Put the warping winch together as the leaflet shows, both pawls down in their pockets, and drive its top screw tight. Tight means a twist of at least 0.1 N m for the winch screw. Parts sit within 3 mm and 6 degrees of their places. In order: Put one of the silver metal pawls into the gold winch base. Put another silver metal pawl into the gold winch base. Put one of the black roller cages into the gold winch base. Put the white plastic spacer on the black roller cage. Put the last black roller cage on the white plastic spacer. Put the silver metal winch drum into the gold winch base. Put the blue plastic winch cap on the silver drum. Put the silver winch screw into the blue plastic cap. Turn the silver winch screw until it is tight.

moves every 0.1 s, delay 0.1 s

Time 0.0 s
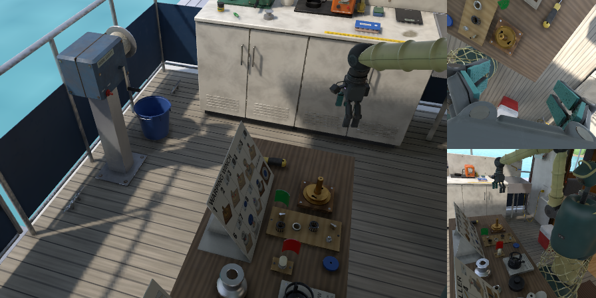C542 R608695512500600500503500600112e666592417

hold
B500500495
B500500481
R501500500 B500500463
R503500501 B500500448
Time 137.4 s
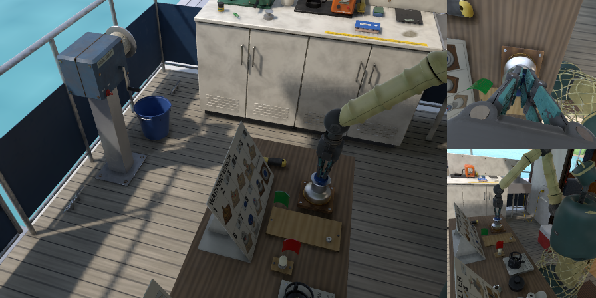C542 R594743489499600500581501442009e672600454

R502500498500519499500e489498481
R501500499500507499500
hold
hold
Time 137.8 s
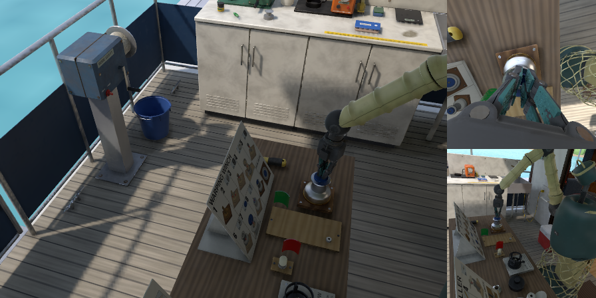C542 R594743489500600500570500429009e669600449

R500500499500500500514
R500500499500500500510
hold
hold
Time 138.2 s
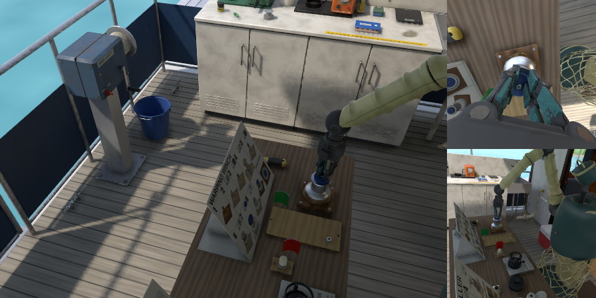C542 R594743489500600500570500429019e669600449

R499500501500494500500
R498499501500483500500
R497498502500469500500
R495498503500455500500e520507540
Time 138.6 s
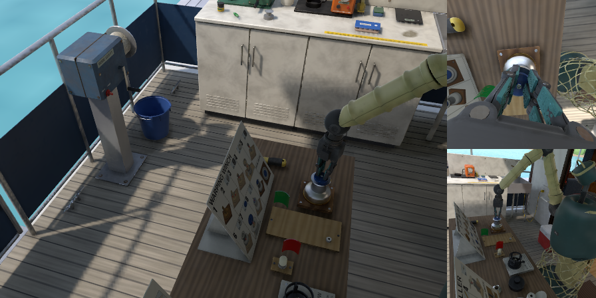C542 R593742489500600500586500448019e672600454

R494499502500446500500e523511549
R493500501500443500500e522515551
R492500499501443500500e520518549
R492500497501443501500e518520548
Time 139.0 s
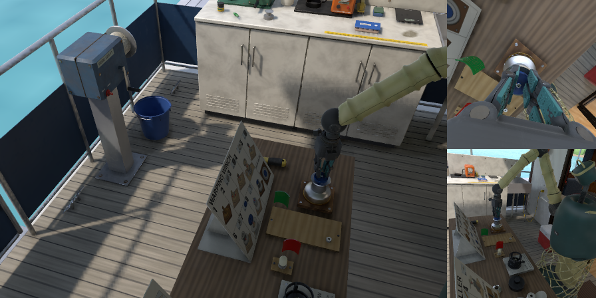C542 R591742490500600500598500518019e679604470

R493500496500443501500e517522546
R495500495500443500500e515525545
R496501493500443500500e514527543
R497501492500443500500e513528540
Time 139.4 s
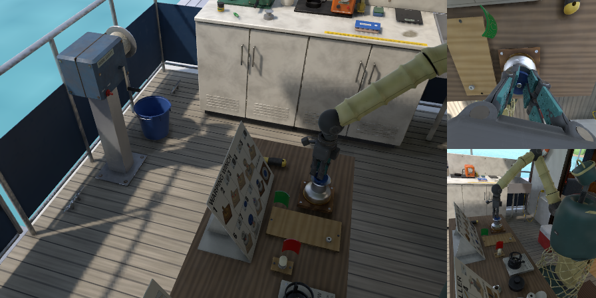C542 R588742488500600500551500586019e686614490

R499501492500443500500e512529537
R500500493500444500500e512529535
R502500493500444500500e511530533
R503500493500443500500e510529531
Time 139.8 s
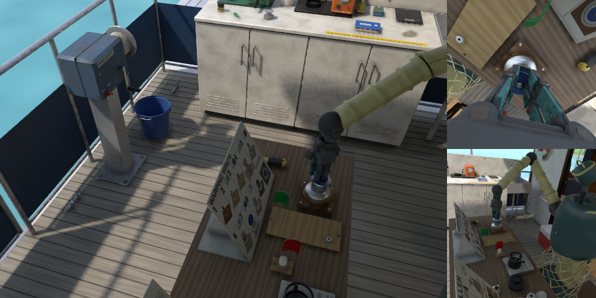C542 R588742485500600500459500591019e692629510

R504500493500443501500e510529528
R505500494500443501500e510529526
R507500496500443500500e510528523
R507500498500444500500e509527521
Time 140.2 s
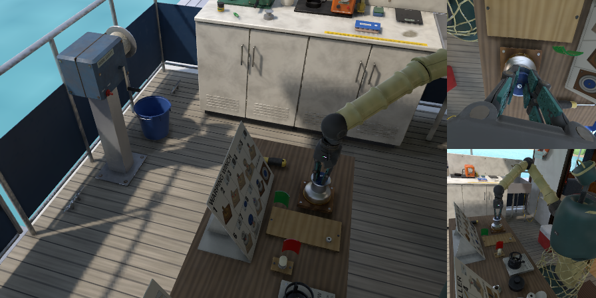C542 R590742483500600500408500539019e695639519

R507500499500445500500e509526520
R507501501501446500500e509525518
R507501502501446500500e509524516
R506500503500447500500e509523514
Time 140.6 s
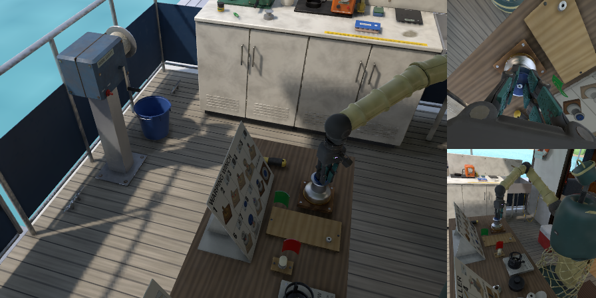C542 R593742483500600500409500459019e699650527

R505500504500448500500e507522513
R504501505500448500500e506521512
R502502505500448500500e505519510
R501501505500456500500e502515507
